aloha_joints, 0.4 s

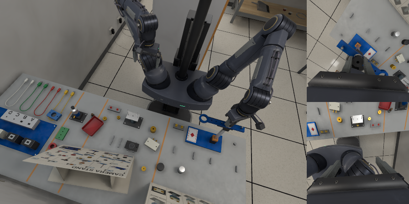R joints -40 -31 4 125 -13 100 42, 155 -201 353, 0 0 -100, 0 -100 0, 110. L joints 1 -6 -1 117 -23 69 41, 317 291 273, 0 2 -100, 58 -82 -2, 32. Torso joints 520. Base. Camera 778 -17 1002, -52 -10 -85, -29 95 7
[0.019, -0.098, -0.019, 2.045, -0.397, 1.209, 0.722, 0.29, -0.691, -0.548, 0.062, 2.182, -0.228, 1.737, 0.727, 1.00, 0.520, 0.000, 0.000, 0.000]

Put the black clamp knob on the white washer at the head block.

[-0.026, -0.093, -0.060, 2.048, -0.402, 1.206, -0.135, 0.01, -0.691, -0.547, 0.062, 2.181, -0.228, 1.738, 0.727, 1.00, 0.520, 0.000, 0.000, 0.000]
